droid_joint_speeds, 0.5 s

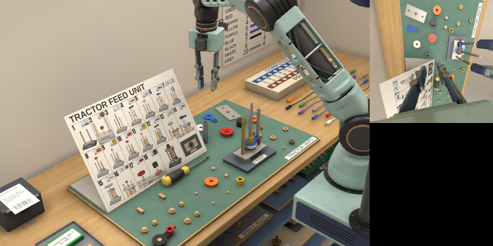R joints -28 38 -50 82 29 74 47, 571 -44 1053, 0 0 -100, -95 -31 0, 33. Torso joints 353. Base. Camera -379 981 1748, 62 -59 -52, -71 -70 -4

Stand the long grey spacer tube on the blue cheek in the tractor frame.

[0.07, 0.16, 0.03, -0.02, 0.12, -0.09, 0.17, 0.76, 0.000, 0.000, 0.000, 0.000]
